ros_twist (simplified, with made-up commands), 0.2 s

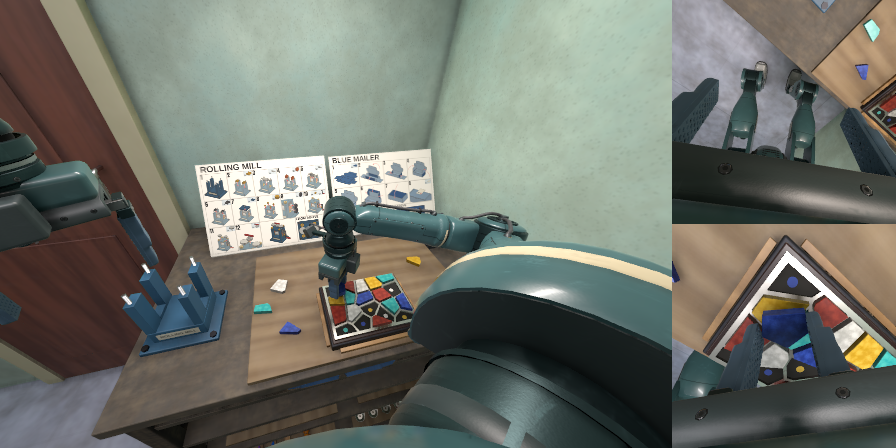R 368 -302 91, 1 -1 -100, 42 -91 1, 39. L 415 44 336, 0 0 -100, 0 -100 0, 110. Base. Head -41 35. Camera 96 -58 533, 62 -54 -57, -66 -75 0

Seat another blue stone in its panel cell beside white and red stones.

right_twist: {linear: {x: -0.237, y: 0.008, z: -0.004}, angular: {x: 0.00, y: 0.00, z: -0.48}}
right_gripper: {position: 0.030}
left_twist: {linear: {x: 0.000, y: 0.000, z: 0.000}, angular: {x: 0.00, y: 0.00, z: 0.00}}
left_gripper: {position: 0.110}
cmd_vel: {linear: {x: 0.000, y: 0.000}, angular: {z: 0.00}}
head: {pan: 0.00, tilt: 0.00}
